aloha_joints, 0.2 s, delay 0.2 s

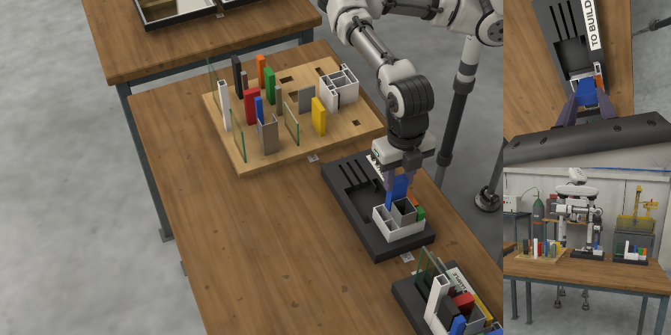R joints 30 105 -84 111 106 -90 -1, 643 208 128, 0 0 -100, -99 13 0, 34. Torso joints 622. Base. Camera 1192 812 1071, -25 -62 -74, -89 45 -8
[0.527, 1.832, -1.465, 1.938, 1.849, -1.569, -0.019, 0.31, 0.622, 0.000, 0.000, 0.000]

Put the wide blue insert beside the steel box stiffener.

[0.522, 1.781, -1.560, 1.966, 1.772, -1.496, -0.006, 0.00, 0.621, 0.000, 0.000, 0.000]
